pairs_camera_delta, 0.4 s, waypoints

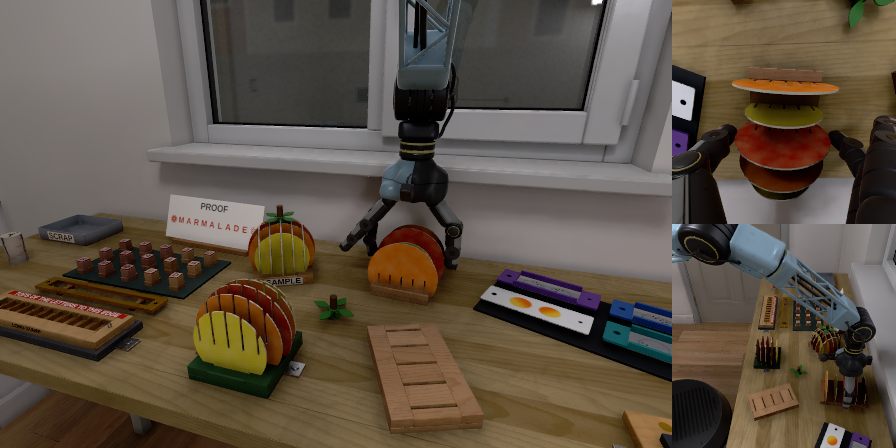R 138 51 701, 0 94 34, -93 -13 35, 124, tips 0 -76 176, 30 117 164, 0 71 178, -30 119 162. Camera 344, 0 -94 -34

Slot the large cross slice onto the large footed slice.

position x=+0 y=-8 z=-3 rotation rx=-0.5 ry=+0.0 rz=+0.0 grip=-15 thumb thumb_x=+0 thumb_y=+4 thumb_z=+1 index index_x=+0 index_y=+0 index_z=-1 middle middle_x=+0 middle_y=-4 middle_z=+1 ring ring_x=+0 ring_y=-6 ring_z=+5
